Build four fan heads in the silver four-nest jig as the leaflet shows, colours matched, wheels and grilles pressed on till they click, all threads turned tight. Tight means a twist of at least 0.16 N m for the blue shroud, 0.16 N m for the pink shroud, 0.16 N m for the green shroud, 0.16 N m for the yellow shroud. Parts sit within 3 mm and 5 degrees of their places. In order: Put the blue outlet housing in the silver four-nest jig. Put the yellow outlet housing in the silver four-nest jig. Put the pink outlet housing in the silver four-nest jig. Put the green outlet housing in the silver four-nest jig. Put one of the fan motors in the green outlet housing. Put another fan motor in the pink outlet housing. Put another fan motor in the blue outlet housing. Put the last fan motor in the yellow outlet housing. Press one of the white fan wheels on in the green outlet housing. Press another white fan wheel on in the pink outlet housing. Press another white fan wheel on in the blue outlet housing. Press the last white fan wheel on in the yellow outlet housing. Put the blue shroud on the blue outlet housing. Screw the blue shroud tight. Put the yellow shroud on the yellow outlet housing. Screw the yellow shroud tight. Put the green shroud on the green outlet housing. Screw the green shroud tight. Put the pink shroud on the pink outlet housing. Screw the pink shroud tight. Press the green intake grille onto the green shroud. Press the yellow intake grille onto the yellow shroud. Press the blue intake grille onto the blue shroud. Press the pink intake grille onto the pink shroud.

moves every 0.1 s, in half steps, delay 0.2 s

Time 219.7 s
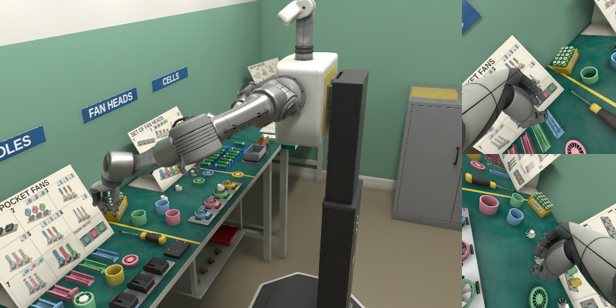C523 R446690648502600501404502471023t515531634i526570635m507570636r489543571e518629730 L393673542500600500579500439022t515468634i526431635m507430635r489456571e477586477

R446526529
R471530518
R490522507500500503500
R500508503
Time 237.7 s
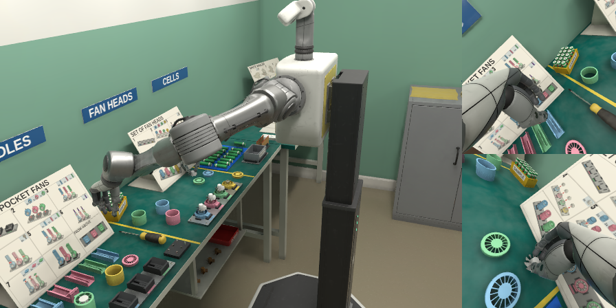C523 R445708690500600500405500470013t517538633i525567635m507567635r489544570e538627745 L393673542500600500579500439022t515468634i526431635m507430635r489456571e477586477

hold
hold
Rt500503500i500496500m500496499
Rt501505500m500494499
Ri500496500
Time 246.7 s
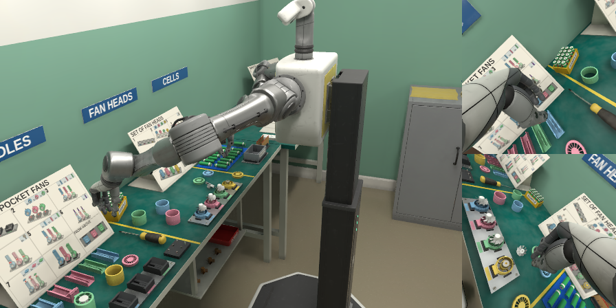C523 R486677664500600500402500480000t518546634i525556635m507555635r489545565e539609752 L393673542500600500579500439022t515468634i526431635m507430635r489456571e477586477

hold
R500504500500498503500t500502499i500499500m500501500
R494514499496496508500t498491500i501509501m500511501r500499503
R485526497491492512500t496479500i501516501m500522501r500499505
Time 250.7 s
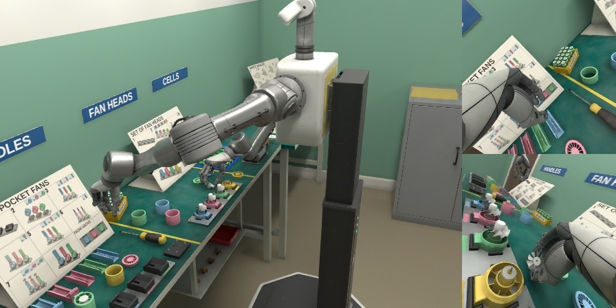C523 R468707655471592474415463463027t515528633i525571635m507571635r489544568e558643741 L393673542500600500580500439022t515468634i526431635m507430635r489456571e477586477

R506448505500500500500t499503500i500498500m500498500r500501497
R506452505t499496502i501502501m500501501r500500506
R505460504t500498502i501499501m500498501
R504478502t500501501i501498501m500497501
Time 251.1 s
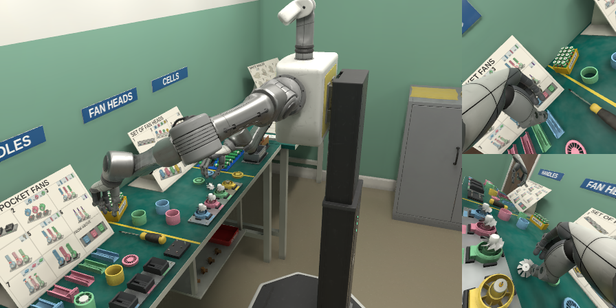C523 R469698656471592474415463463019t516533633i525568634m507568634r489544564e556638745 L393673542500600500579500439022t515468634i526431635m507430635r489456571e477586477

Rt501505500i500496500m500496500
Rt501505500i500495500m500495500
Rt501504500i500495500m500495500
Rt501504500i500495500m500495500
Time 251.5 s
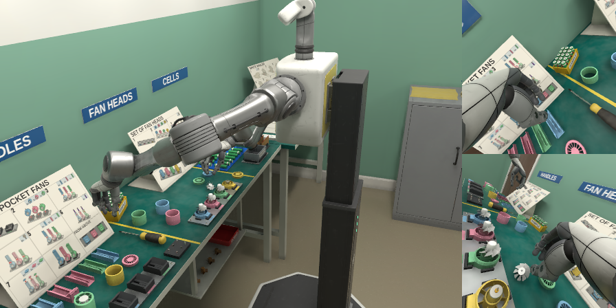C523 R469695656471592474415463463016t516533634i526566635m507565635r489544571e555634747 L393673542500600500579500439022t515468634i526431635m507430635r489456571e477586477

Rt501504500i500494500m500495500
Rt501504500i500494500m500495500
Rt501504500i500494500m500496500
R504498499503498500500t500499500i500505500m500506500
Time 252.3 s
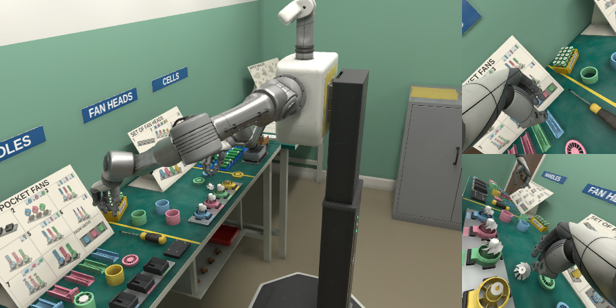C523 R470695656471594480417465456012t516537634i526565636m507564635r489544571e552632747 L393673542500600500580500439022t515468634i526431635m507430635r489456571e477586477

R517510477557464522500t498489500i500511500m500511500e416466479
R518512481552466525500t499492500i500508500m500508500e430480475
R514512489540474522500e456494479
R509510495527482515500
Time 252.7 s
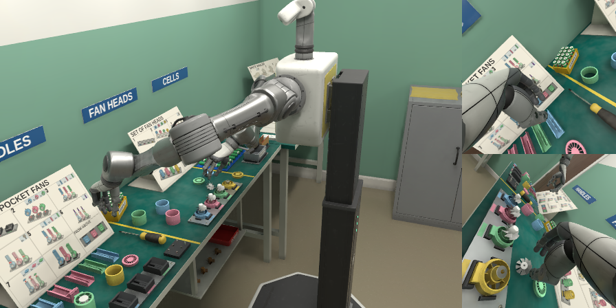C523 R472698652456589512439480424043t514522634i526580636m507580635r489544571e533624743 L393673542500600500579500439022t515468634i526431635m507430635r489456571e477586477

R504506499513490507500
hold
hold
R499512498
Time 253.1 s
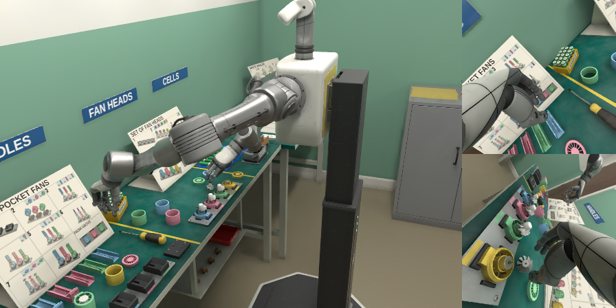C523 R473699651448583519447486417045t514520634i526582636m507582635r489544571e530625741 L393673542500600500579500439022t515468634i526431635m507430635r489456571e477586477

R494526499
R491534502
R489534506
R489530506
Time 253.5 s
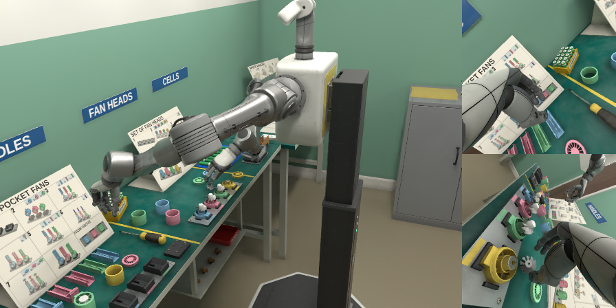C523 R471703651448584519447486417045t514520634i526582636m507582635r489544571e530627740 L393673542500600500579500439022t515468634i526431635m507430635r489456571e477586477

R488524504
R492514503e495504494
hold
hold
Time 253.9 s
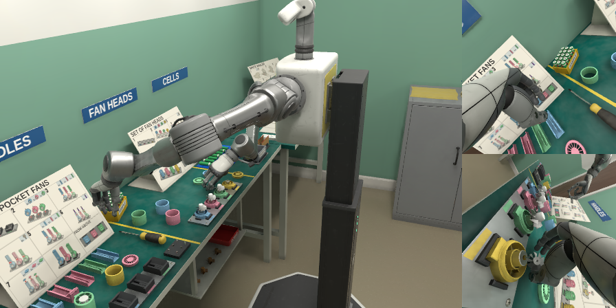C523 R468709652449584519447486417046t514520634i526582636m507582635r489544571e531631738 L393673542500600500579500439022t515468634i526431635m507430635r489456571e477586477

hold
Rt501503500i500497500m500498500
Rt501506500i500494500m500495500
Ri500494500m500495500
Rt501505500i500494500m500495500
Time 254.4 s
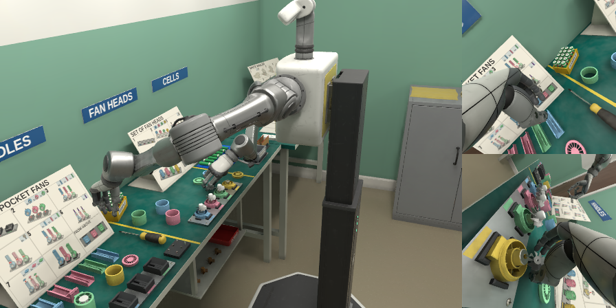C523 R468710652448584519447486417043t514522634i526580636m507581635r489544571e530630738 L393673542500600500579500439022t515468634i526431635m507430635r489456571e477586477

Rt500501500i499497500m500499500
Rt500506499i499496499m500498499r500500498
R503496500t501509498i499495498m500497498r500500497
R504482502t501509498m500497499r500500497
R506466501t501510498i499494499m500496499r500500497
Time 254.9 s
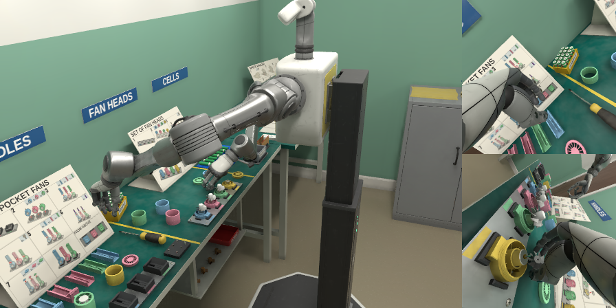C523 R468709652448584519447486417037t514524634i526576636m507577635r489544570e530630738 L393673542500600500579500439022t515468634i526431635m507430635r489456571e477586477

R509454498t500509498r500500497
R509448495t500509498r500500497e485468509
R509452498t500509499r500500497e486468508
R509462498t500509499r500501497e490474507
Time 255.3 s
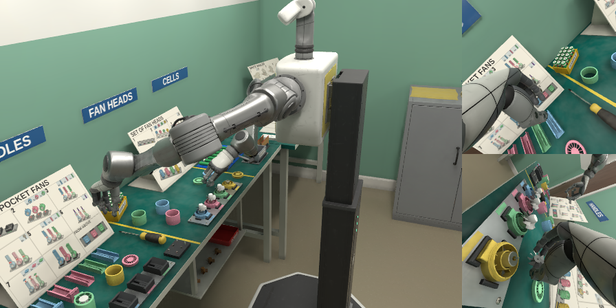C523 R469702652448584519447486417035t514525634i526576636m507576635r489544566e529625741 L393673542500600500579500439022t515468634i526431635m507430635r489456571e477586477

R507478500t500509499r500501497
Rt500509498r500501497
Rt500509498r500501498
Rt500509498
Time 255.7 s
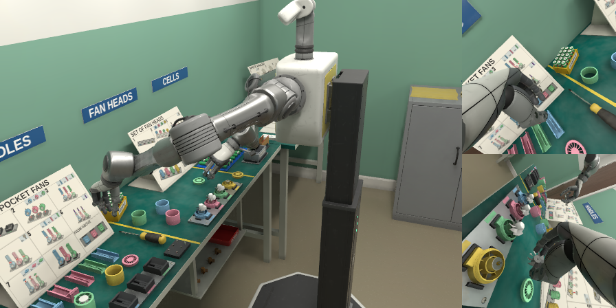C523 R470695651449584519447486417035t514525634i526576636m507576635r489545563e528621742 L393673542500600500579500439022t515468634i526431635m507430635r489456571e477586477

R501498502501500502500t500509498r500501499 Lt500499500i500502500m500501500
R500494497505496506500t500509498 Li500501500m500500501
R500490493507492512500t500509498 Lt500495499i499503499m500502500r500500499
R497488490512490519500t500509498 Lt500498500i500501500m500502500r500501500
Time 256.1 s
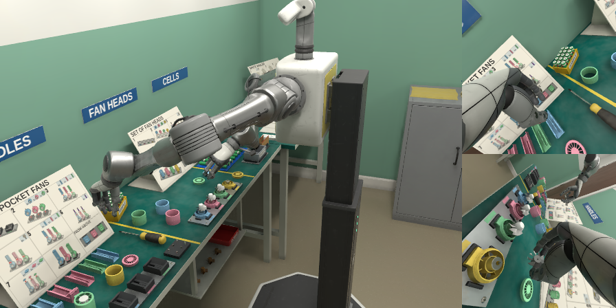C523 R470695652448583519447486417035t514525634i526576636m507576635r489546561e528621742 L393673542500600500579500439021t516468634i526431635m507430635r489456571e477586477

R494490489517488522500t500509499 Lt500498500i500502500
R492490486520486525500t500509499e481508485 Lt500502501i500500501r500500501
R491492485519484528500t500509499e479506483 Lt500499500i500501500m500501500
R492492483519484528500t500509498 Lt500501500i500499500
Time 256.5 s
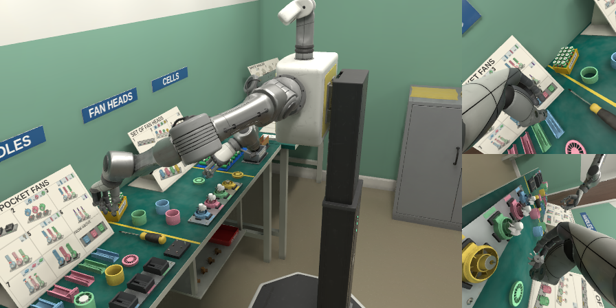C523 R469693650437574522455488412035t514525634i526576636m507576635r489546560e526623740 L393673542500600500579500439016t516465634i526433635m507432635r489457571e477586477

R492492486518484527500t500509498
R492492486518484527500t499509498i500494499
R492494486520486525500t499509498 Lm500499500
R492494486520486525500t499509498e478502481
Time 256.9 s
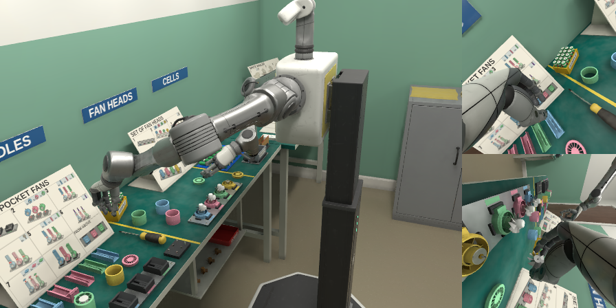C523 R465690646420556523468493406035t514525634i526576636m507576635r489546560e523625736 L393673542500600500579500439017t516466634i526433635m507433635r489456571e477586477

R490492487519484528500t499509498e478498484
R489492486519484528500t499509498e481500485
R489492486520484525500t499509498e482500483
R490492487520484525500t499509498e481496485
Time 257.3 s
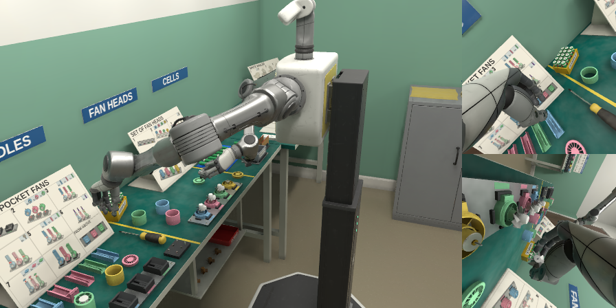C523 R462688643409535520480502402035t514525634i526576636m507576635r489546560e519626733 L393673542500600500579500439018t516466634i526433635m507432635r489456571e477586477

R489492489518484527500t499509498e481496485 L505496504
R489492489518486527500t499509498e481496485 L511490517502498496500
R489492489520486525500t499509499e479494483 L518484534504496489500
R489492489520484525500t499509499m500497500e479492483 L528482559507492480500
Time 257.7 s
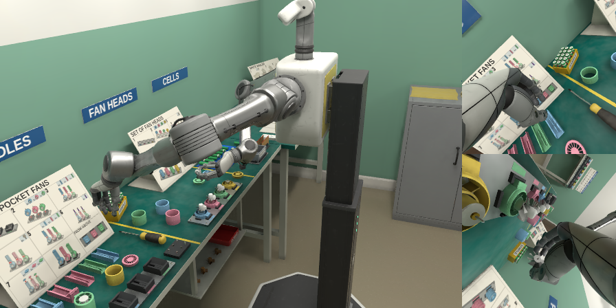C523 R459686639401511511491515402035t514525634i527576636m507576635r489546560e514626728 L393673542501600500580500440018t516466634i526433635m507432635r489456571e477586477

R487492490518484527500t499509498e479490483 L537482578512488473500
R487490490518484527500t499509498e478490481 L542482587512488470500
R487490490520484525500t499509498e477488483 L544480590513488467500
R489492489520484525500t499509498e477488483 L544480593513486467500
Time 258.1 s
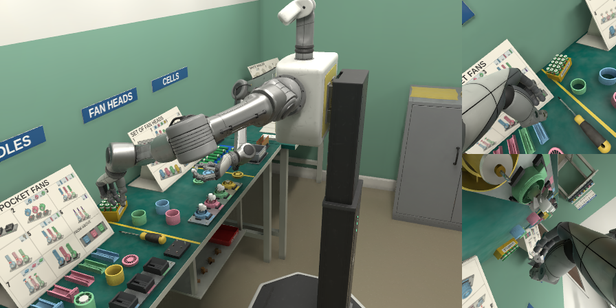C523 R456683636401490499498528404035t514525634i527576636m507577636r489546560e510624725 L400669556517598508583491445018t516466634i526433635m507432635r489456571e472587480

R486490488521484527500t499509498e477486480 L544480593513486467500
R486490488521486527500t499509498e477486480 L545482591514486466500
R487490490518486527500t499509498 L545482591514488466500
R487490490518484527500t499509498 L545482591514488469500
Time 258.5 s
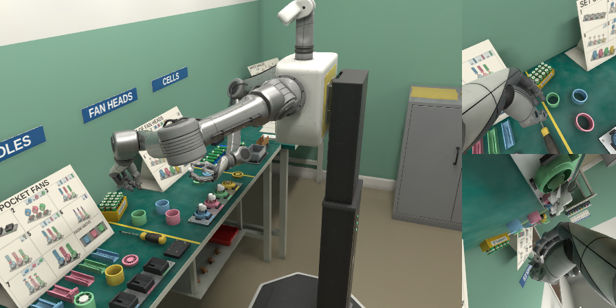C523 R453681633405473486502541409035t514526634i527576636m507577636r489546560e506622722 L409666574536591518584476451018t516466634i526433635m507432635r489456571e467591485

R484488489520484525500t499508499 L544482590514486469500
R484488489520484525500t499508499e485486487 L544482587513486467500
R486490488518486524500t499509498e494498492 L542484584512488470500
R487494490515490519500t499509498 L535490569510492480500
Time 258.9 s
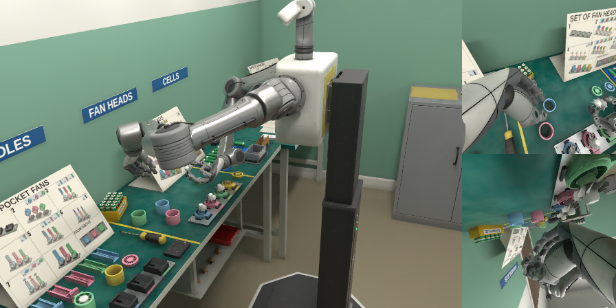C523 R449678629416456468502556417035t514525634i527576636m507576636r489546560e501618718 L421661597557575534580459457018t516466634i526433635m507432635r489456571e458598494

R490496490510492513500t499509498 L531500554506494488500
R495496494505496506500t499509498 L540522542
Rt499509498 L550542535502500499500
Rt499509498 L537532522
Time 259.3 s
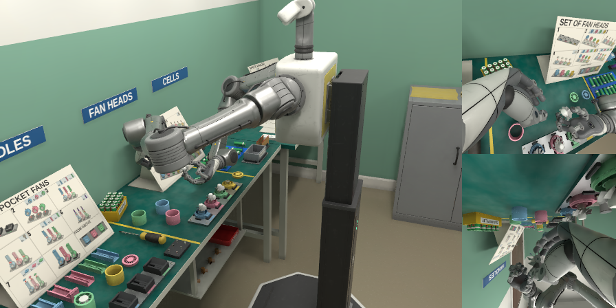C523 R447677626424450458501563423035t514525634i527576636m507576636r489546560e500617717 L427660610564565541576450459018t516466634i526433635m507432635r489456571e455602499

Rt499509498
Rt499509498 L504500502
Rt499509499 L503498500
Rt499509499 L504500502
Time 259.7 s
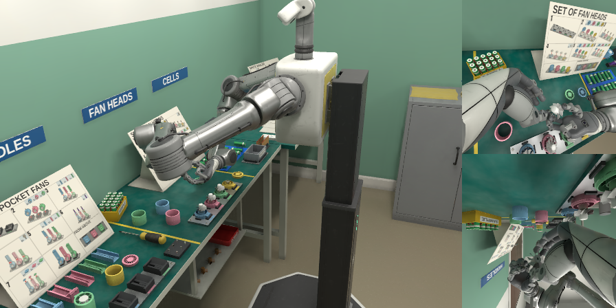C523 R446677626425450458500564423035t514525634i527576636m507576636r489546560e500617716 L434666615565564541576450459018t516466634i526433635m507432635r489456571e455608501

Rt499509498 L511506514497502500500
R503498500500500503500t499509498 L521514527496506498500
Rt499509498 L524518532495506496500
Rt499509498 L526520530496504498500
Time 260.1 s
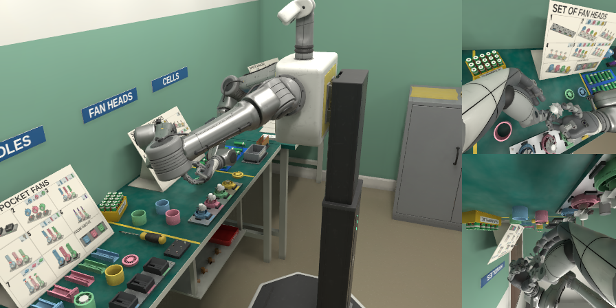C523 R446677626424450458500564423035t514525634i527576636m507576636r489546560e500617717 L435667616565564541576449458018t516466634i526433635m507432635r489456571e455609502

Rt499509498 L528520524
Rt499509498 L528520516
Rt499509498 L517510509
Rt499509498 L507502502
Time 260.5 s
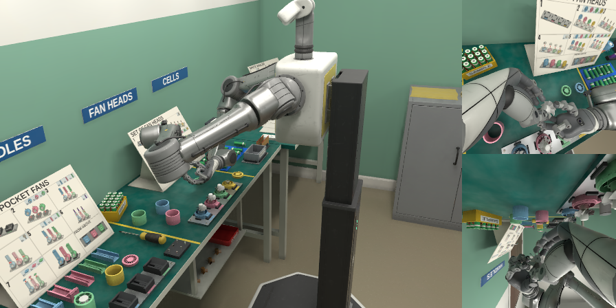C523 R446677626425449458500564423035t514525634i527576636m507576636r489546560e500618716 L441672623568564537573447457018t516466634i526433635m507432635r489456571e453615508

Rt499509499
Rt499509499
Rt499509498
Rt499509498
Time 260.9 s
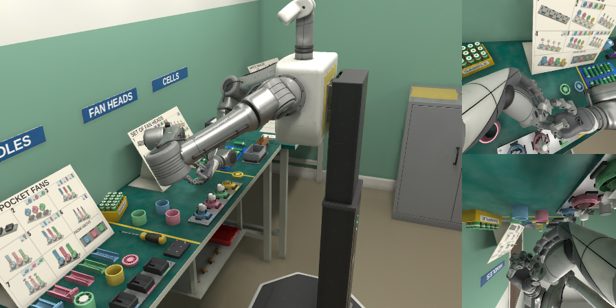C523 R446677626425449458500564423035t514525634i527576636m507576636r489546560e500618716 L442673623567564537573447457018t516466634i526433635m507432635r489456571e453615508

Rt499509498 L504498502m500501500
Rt499509498 L505498504
Rt499509498
Rt499509498
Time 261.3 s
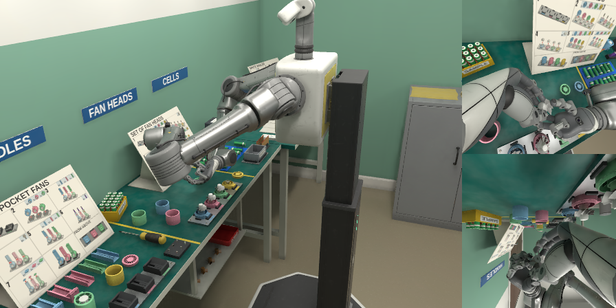C523 R446677626425449458500564423035t514525634i527576636m507576636r489546560e500618716 L442673623567564537573447457017t516466634i526433635m507433635r489456571e453616508

Rt499509498 Lm500500501
Rt499509498 Lm500499501
Rt499509498 Lt500498500i500504500m500503500
Rt499509499 Lt501496500i500505500m500505500
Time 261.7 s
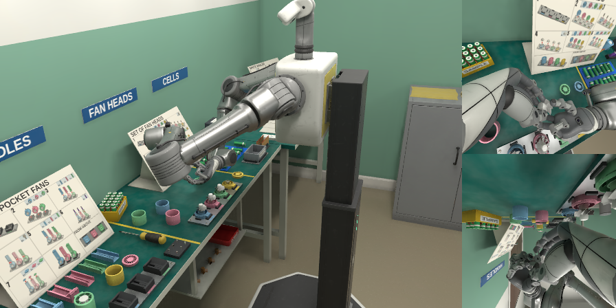C523 R446677626425449458500564423035t514525634i527576636m507576636r489546560e500618716 L442673623567564537573447457017t516466634i526432635m507433635r489456571e453616508

Rt499509499 Li500505500m500505500
Rt499509499 Lt501497501i500506500m500499500
Rt499509498 Lt500498499i500502499m500502499
Rt499509498 Lt500494498i499503498m500504498r500500498
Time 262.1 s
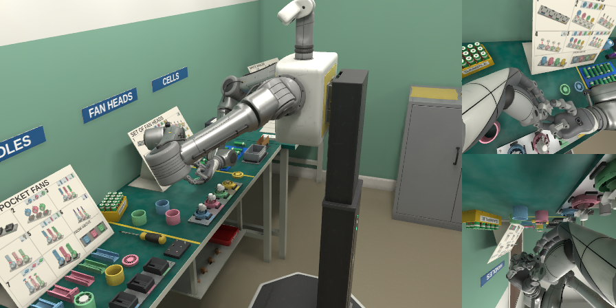C523 R447677626425449458500564423035t514525634i526576636m507576636r489546560e500618716 L442673623567564537574447457012t516464634i526436636m507436636r489456571e453616508

Rt499509498 Lt501492497i499503498m500506498r500500497
Rt499509498 Lt500493498i499504499r500500497
Rt499509498 Lt500493498r500500497
Rt499509498 Lt500493498r500500497
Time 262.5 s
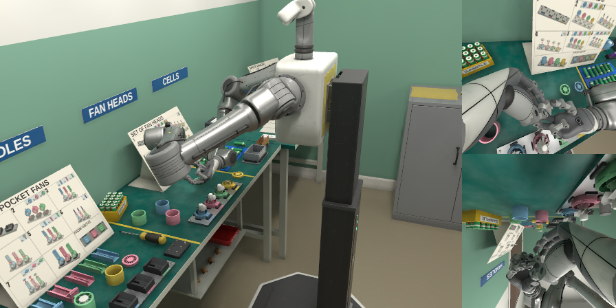C523 R447677626425449458500564423035t514525634i526576636m507576636r489546560e500618716 L442673623567564537574447457010t516463634i526437635m507436635r489456570e453616508

Rt499509498 Lt500493498r500500497
Rt499509498
Rt499509498 Lt500493498r500499497
Rt500504499i499497499m500498499
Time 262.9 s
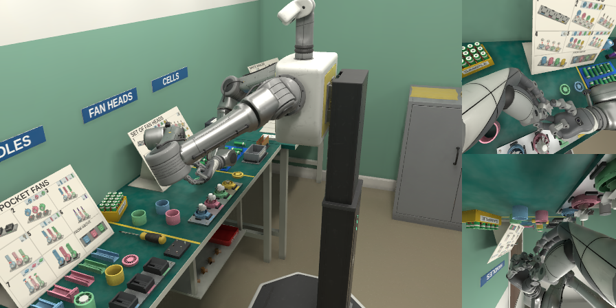C523 R447677626425449458500564423035t514525634i526576636m507576636r489546560e500618716 L442673623567564537574447457010t516463634i526437636m507436635r489456566e453616508

Rt500500501i500499500m500499500
Rt500499500i500501500m500501500 Lt500493498r500499498
hold
Rt500500499i500501500m500502500
